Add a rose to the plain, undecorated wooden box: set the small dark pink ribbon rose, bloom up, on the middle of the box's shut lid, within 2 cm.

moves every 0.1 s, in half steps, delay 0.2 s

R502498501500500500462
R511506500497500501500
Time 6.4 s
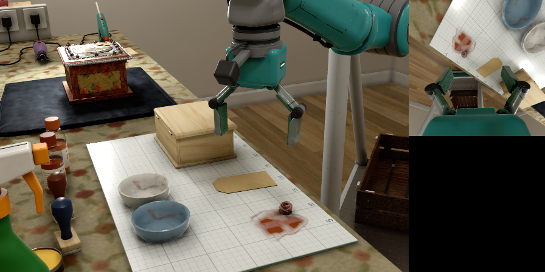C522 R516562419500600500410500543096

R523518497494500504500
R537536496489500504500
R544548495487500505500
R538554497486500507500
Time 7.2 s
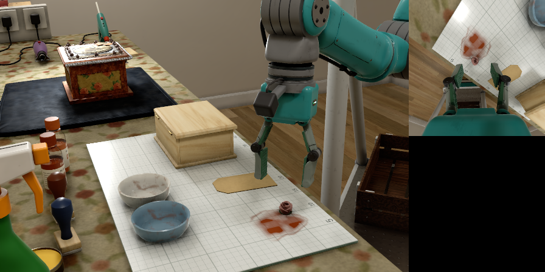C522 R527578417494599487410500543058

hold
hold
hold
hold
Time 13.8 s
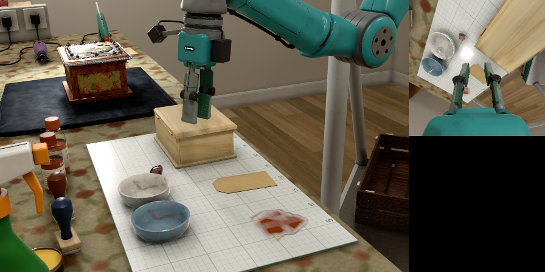C522 R493564453489599492554512583032

R452522485504536495500
R464532493504536495500
R478538499504532495500
R490534502503526497500
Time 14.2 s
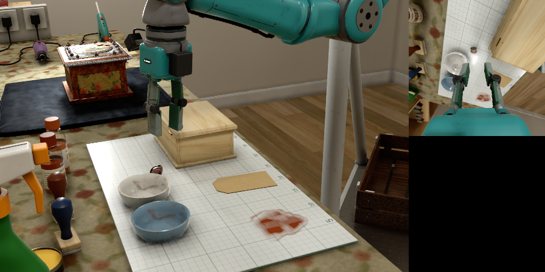C522 R481566448493600499573506568032

R498528504503520497500
R500522504503516499500
R501510503
R504502502500502500500
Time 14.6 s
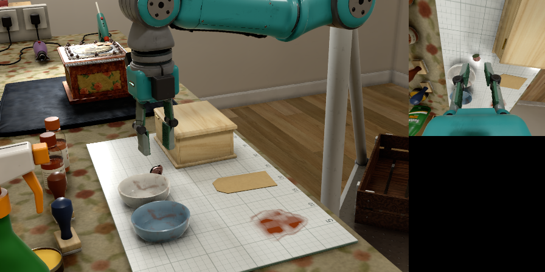C522 R477575448497600504588500548032

hold
hold
hold
hold
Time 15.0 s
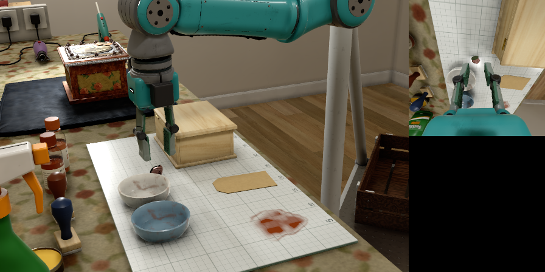C522 R477577448498600505589500545032

hold
hold
R502496501
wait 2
R502500501
R502516501
R502532501
R502536501
R502528501
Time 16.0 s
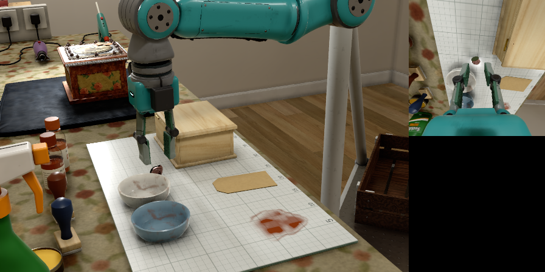C522 R477580448498600505589500545032

R502520501
R502514501
hold
hold
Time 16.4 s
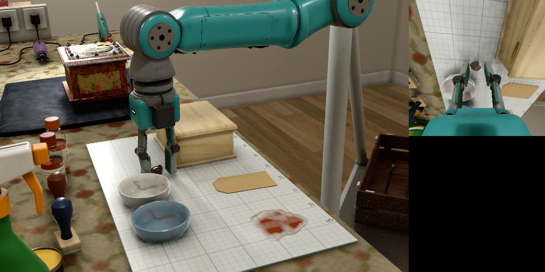C522 R477587448498600505589500545032

R501498503499500502481
hold
hold
R502496501
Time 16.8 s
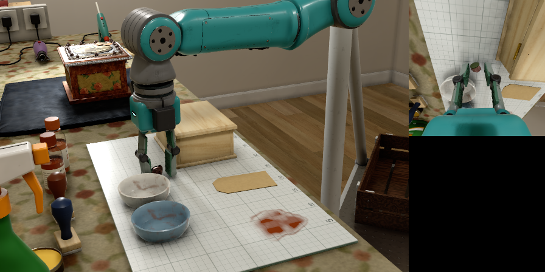C522 R477587448497600505589500545032

hold
hold
hold
hold
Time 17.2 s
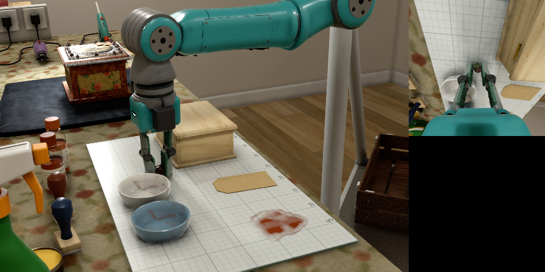C522 R477587448497600505589500545017

R504476502495502498495
R504452502489502495500
R504438502480502491500
R505432504473502486500
R508428512470502485500
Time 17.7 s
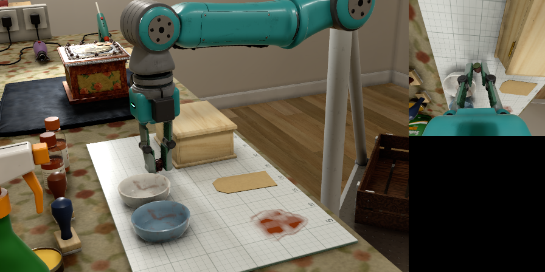C522 R477582448499600500590501544017

R510432522465502485500
R516446533463502484500
R519462546464502482500
R520476550464502482500
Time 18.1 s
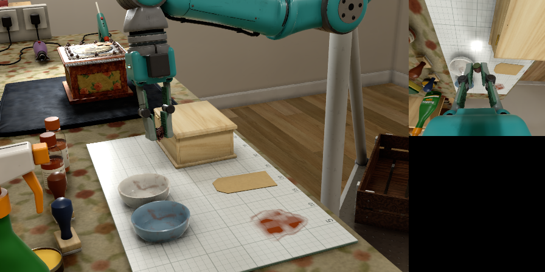C522 R478568450508597478591502542017

R521488553464502482500
R521496551463502484500
R522500549463502484500
R520502548465504485500
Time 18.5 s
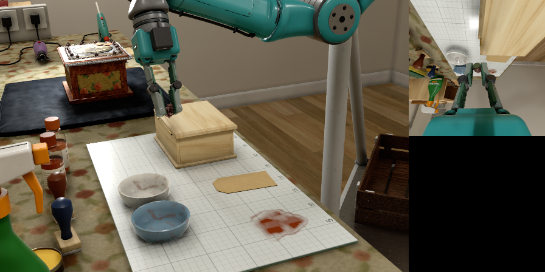C522 R483562460518587453592502540017

R519504546466504483500
R518504543463502484500
R515504540463502484500
R514506537465502485500
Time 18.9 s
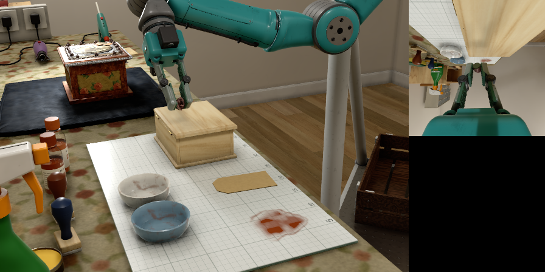C522 R487563470525569432593502537016

R513506534465502485500
R513506530467502486500
R509504524471502487500
R508504517476502490500
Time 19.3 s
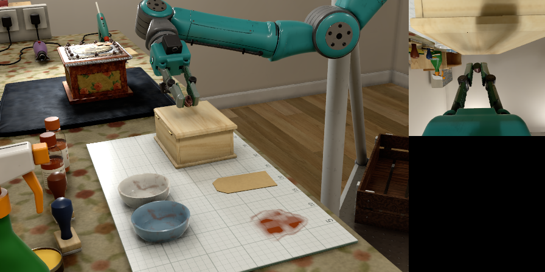C522 R490565478530545416594501535016

R508504512484502493500
hold
R503498503498500499500
hold
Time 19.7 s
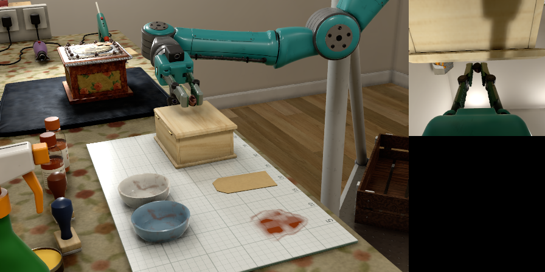C522 R491566482532527409594500533016

hold
R500508500
R500518500
R502518501
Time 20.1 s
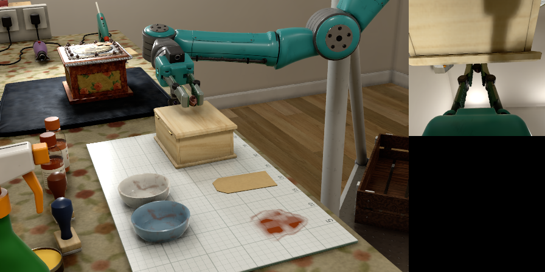C522 R491567482532526409594500533016

R501510503
R501504503
hold
hold
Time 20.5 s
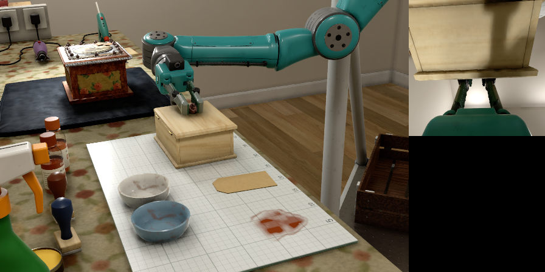C522 R491570482532526409594500533016

hold
R504496502500500500537
hold
hold
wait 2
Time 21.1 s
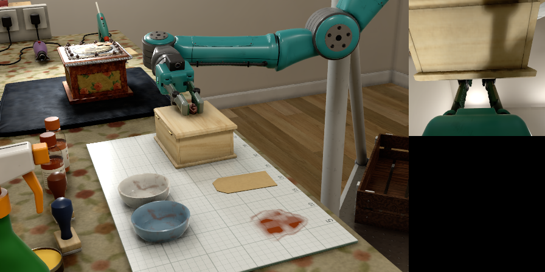C522 R491571482532526409594500533017

hold
R502492501501500503500
R502480501507500503500
R502466501515500506500
